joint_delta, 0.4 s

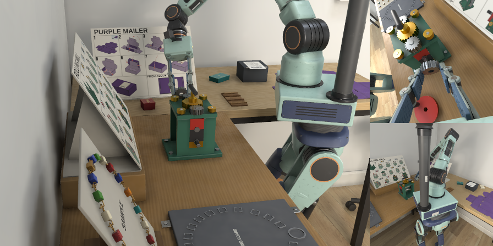R joints 55 44 48 111 7 57 -108, 413 47 154, -19 65 -73, 98 11 -16, 38. Torso joints 389. Base. Camera 193 1386 633, 14 -90 -41, -99 -16 3

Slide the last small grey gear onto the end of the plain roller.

R516536536481454540379491
